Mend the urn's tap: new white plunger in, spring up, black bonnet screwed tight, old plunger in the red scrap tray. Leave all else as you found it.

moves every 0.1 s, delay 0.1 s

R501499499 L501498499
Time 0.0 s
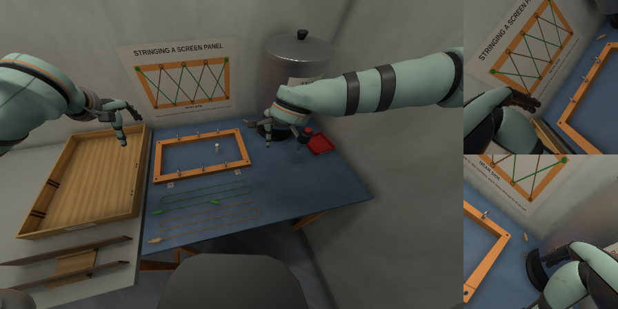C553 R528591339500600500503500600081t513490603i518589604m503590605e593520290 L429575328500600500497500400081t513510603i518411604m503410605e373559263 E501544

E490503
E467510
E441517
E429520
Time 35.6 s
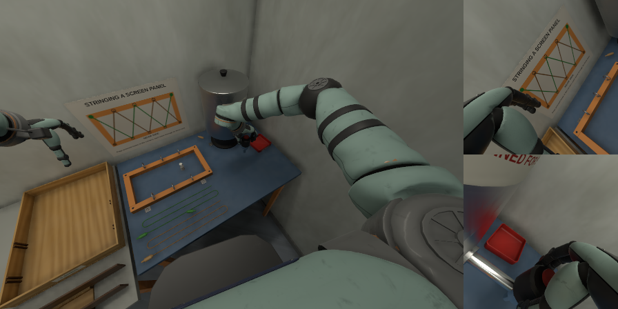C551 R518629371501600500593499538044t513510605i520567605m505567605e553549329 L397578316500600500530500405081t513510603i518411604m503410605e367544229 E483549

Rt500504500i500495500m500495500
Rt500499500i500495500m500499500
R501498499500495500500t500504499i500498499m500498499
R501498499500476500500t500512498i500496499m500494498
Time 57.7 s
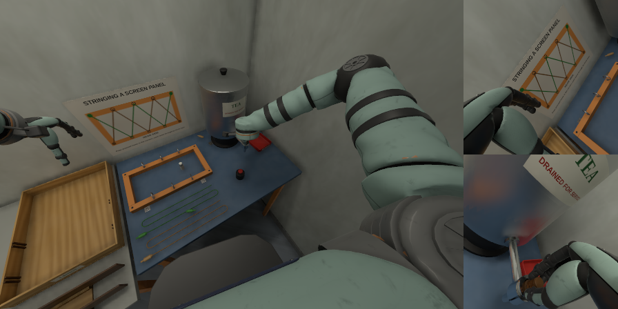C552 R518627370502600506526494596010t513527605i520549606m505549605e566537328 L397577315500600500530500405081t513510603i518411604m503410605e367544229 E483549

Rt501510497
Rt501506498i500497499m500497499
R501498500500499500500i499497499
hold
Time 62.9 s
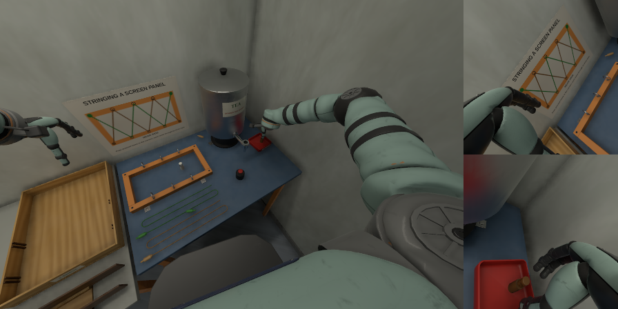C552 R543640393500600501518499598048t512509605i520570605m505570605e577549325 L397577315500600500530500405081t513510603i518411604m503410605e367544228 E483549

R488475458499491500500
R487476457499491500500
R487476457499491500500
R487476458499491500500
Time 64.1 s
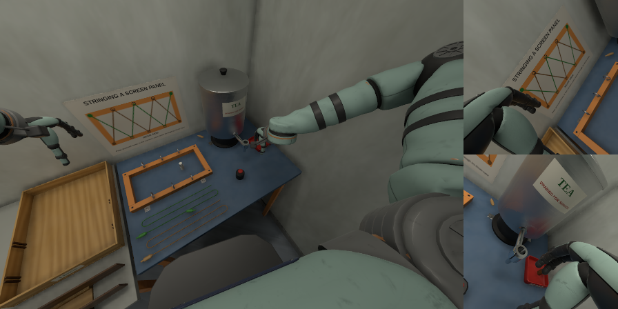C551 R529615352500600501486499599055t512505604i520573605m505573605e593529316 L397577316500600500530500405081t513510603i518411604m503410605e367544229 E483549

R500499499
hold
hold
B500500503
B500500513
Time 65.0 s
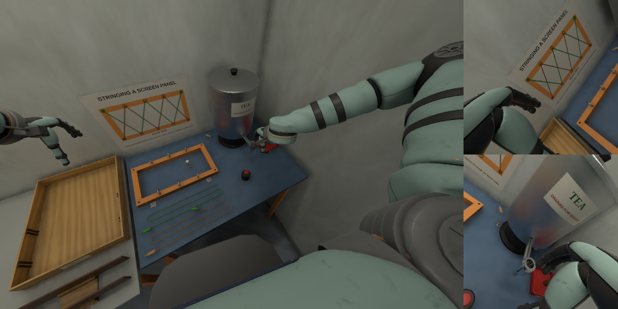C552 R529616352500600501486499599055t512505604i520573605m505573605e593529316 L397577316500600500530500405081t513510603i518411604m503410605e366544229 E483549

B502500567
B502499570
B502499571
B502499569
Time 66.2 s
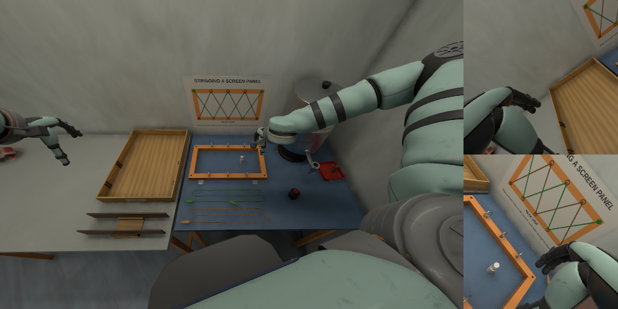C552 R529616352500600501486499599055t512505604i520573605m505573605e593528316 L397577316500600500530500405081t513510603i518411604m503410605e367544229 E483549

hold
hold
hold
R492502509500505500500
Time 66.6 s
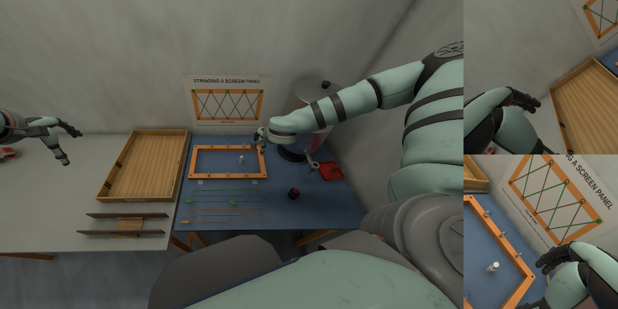C551 R529616352500600501486499599055t512505604i520573605m505573605e593529316 L397577316500600500530500405081t513510603i518411604m503410605e366544229 E483549

R483509518500510500500
R480522521500513500500
R481535520500515500500
R483541519500515500500
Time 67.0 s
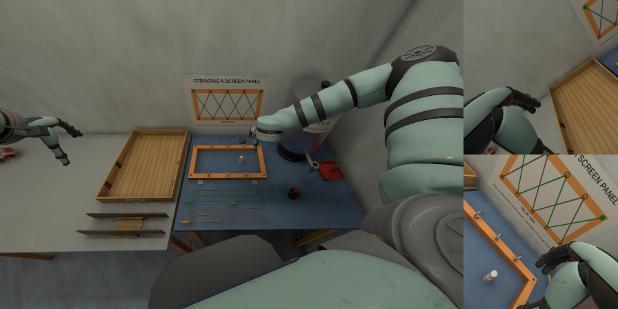C551 R523621358500600500499500600055t512505604i520573605m505573605e583533322 L397577316500600500530500405081t513510603i518411604m503410605e366544229 E483549

R485541517501515500500
R488533512501512501500
R492523508501509501500
R496511504
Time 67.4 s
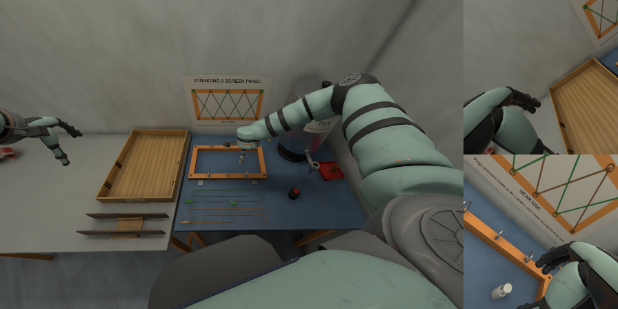C552 R517638366500600499520501598055t512505604i520573605m505573605e568547328 L397577315500600500530500405081t513510603i518411604m503410605e367544228 E483549

hold
hold
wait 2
R501499500
R501500501
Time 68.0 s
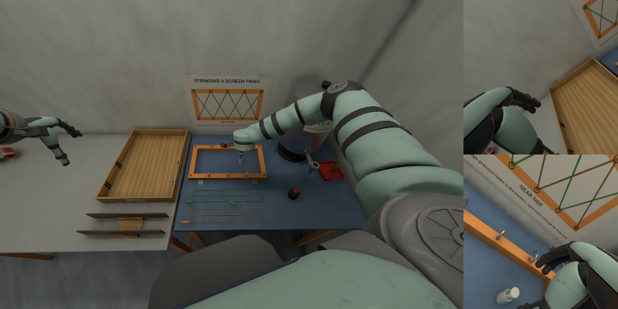C552 R515642367500600500524500597055t512505604i520573605m505573605e565550328 L397577315500600500530500405081t513510603i518411604m503410605e367544229 E483549

hold
hold
hold
R501505498501500500500t500507500i500494500m500494500
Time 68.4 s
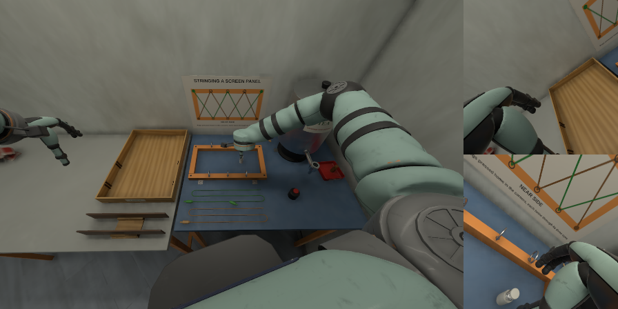C552 R515642368500600500524500597055t512505604i520573605m505573605e565551328 L397577315500600500530500405081t513510603i518411604m503410605e367544229 E483549

R501512498t500512500i500489500m500489500
R501514498502501500500t500513500i500488500m500488500
R501514498t500503500i499499500m500499500
R500515498502500499500t501507499i499497499m500498499
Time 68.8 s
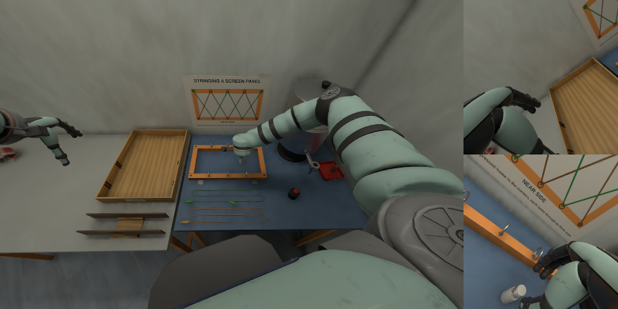C552 R515648367500600502525498597033t512517604i520562605m505562605e563555328 L397577315500600500530500405081t513510603i518411604m503410605e367544229 E483549

R500514498t500502500i500497500m500497500
R501513498502500500500t500501500i500498500m500498500
R501512498502500500500t500504500i500496500m500497500e492508499
R501506498t500499500i500499500m501500500e492503500
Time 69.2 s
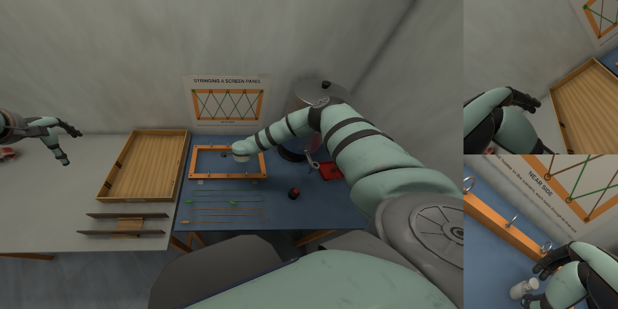C552 R515655367501600505525495597029t513519604i520560605m505561605e560560328 L397577316500600500530500405081t513510603i518411604m503410605e367544229 E483549

R501501499501500500500t500504500i500498500m500498500
Rt500499500i501500500m500499500
Ri500500501
Rt500501500i500497500m500498500
Rt500504500i500494500m500496500
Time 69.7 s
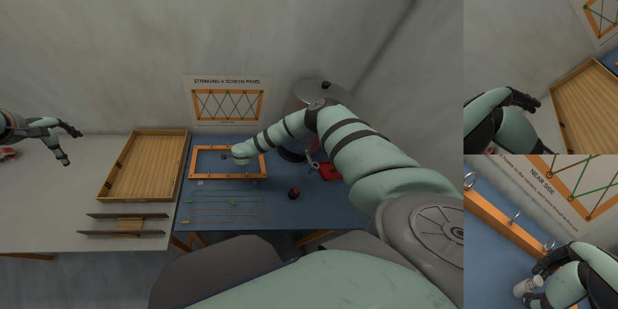C551 R515656367501600505525494597027t513520604i520559605m505559605e560560328 L397577316500600500530500405081t513510603i518411604m503410605e367544229 E483549

R500498500i500493499m500496500
Rt500504500i500494500m500496500
Rt500503500i500495500m500496500
Rt500503500i500495500m500496500
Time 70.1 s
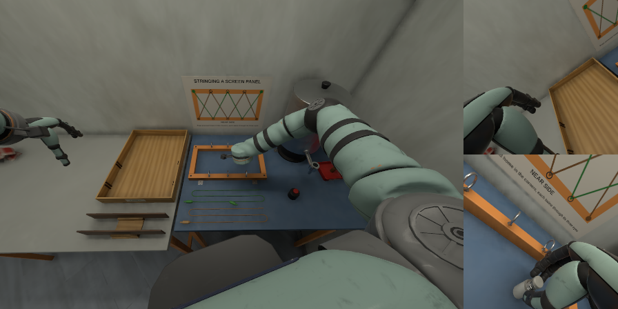C551 R515656367501600505525494597016t513524604i520552605m505554605e560560328 L397577316500600500530500405081t513510603i518411604m503410605e367544229 E483549

Rt500504500i500494500m500496500
Rt500504500i500494500m500496500
Rt500499500i499500499m500495500
Rm500495500
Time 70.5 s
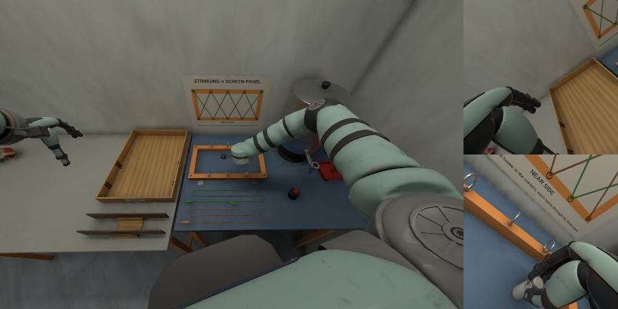C551 R515656367501600506525494597010t513526605i521548606m505550605e560560328 L397577316500600500530500405081t513510603i518411604m503410605e367544229 E483549

Ri499501499m500495500
Rt500504499i500498500m500501500
Rt501509498i500495499m500500499
Rt500508498
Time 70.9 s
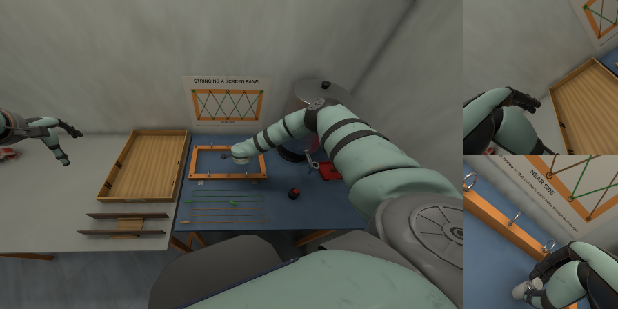C551 R515656367501600505525494597010t513525604i520548605m505547605e560560328 L397577316500600500530500405081t513510603i518411604m503410605e367544229 E483549

Ri499496499m500497499
Rt501507499m500497499
R501499499500499500500
Ri499495498
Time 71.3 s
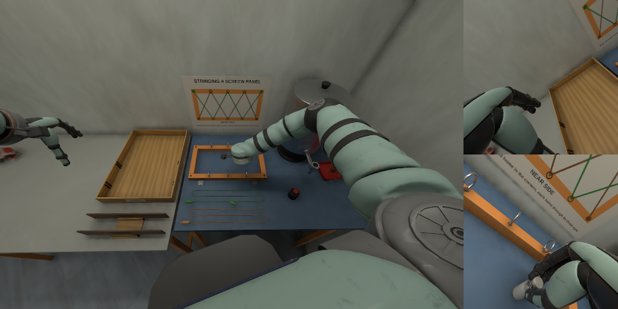C551 R515656367501600505525494597009t512527604i520548606m505547605e560560328 L397577316500600500530500405081t513510603i518411604m503410605e367544229 E483549

R501499499500500500500t501507498
hold
hold
R501488500m500497498
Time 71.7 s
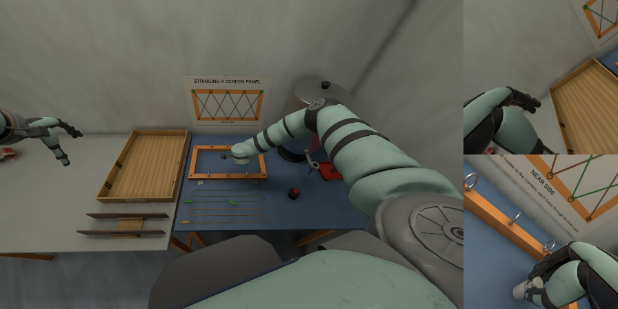C551 R515656367501600505524494597008t512527605i521548605m506547605e560560328 L397577316500600500530500405081t513510603i518411604m503410605e367544229 E483549

R501477499
R502472498500499500500
R502469497499496500500t502508498
R502461495498492500500t502509497i498495498
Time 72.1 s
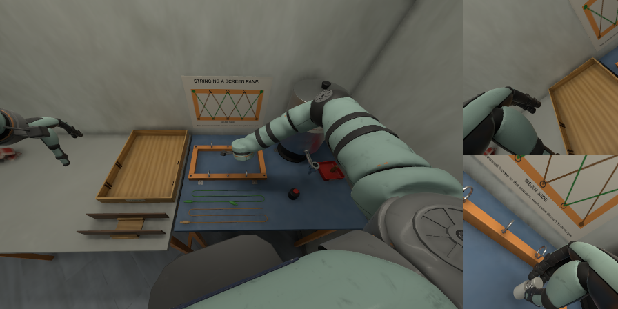C551 R515646367501600506522494597008t512526605i520547605m506547605e563551329 L397577316500600500530500405081t513510603i518411604m503410605e367544229 E483549

R502454494498489500500t502510497i498494498
R503450493498488500500
R504449492498488500500
R504451489498487500500
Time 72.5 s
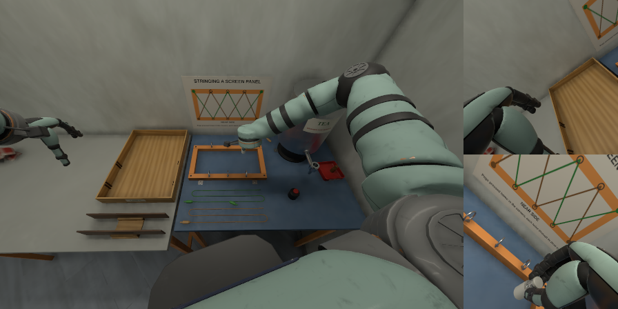C551 R516626364500600503506497600008t513527604i520548605m506547605e573534326 L397577316500600500530500405081t513510603i518411604m503410605e367544229 E483549

R505457485498487500500
R507472481498489500500
R508488479498492500500
R505496486
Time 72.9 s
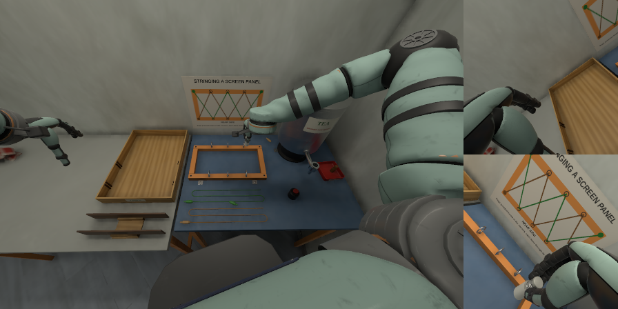C551 R518611357500600501489499599008t513527604i520548605m506547605e583525321 L397577316500600500530500405081t513510603i518411604m503410605e367544229 E483549

R502498496499499500500
hold
R500499499
hold
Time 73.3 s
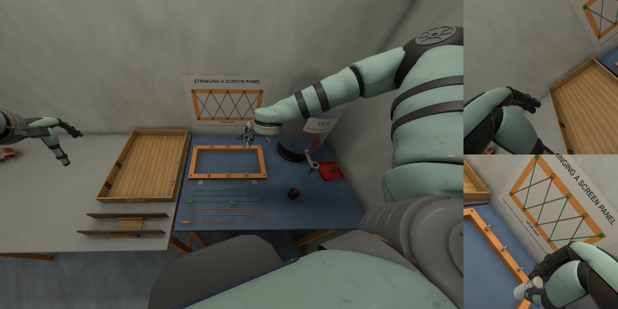C551 R519611355500600500486500599008t513527604i520548605m506547605e583525320 L397577316500600500530500405081t513510603i518411604m503410605e366544229 E483549

B500500493
B500500480
B499499466
B498499454
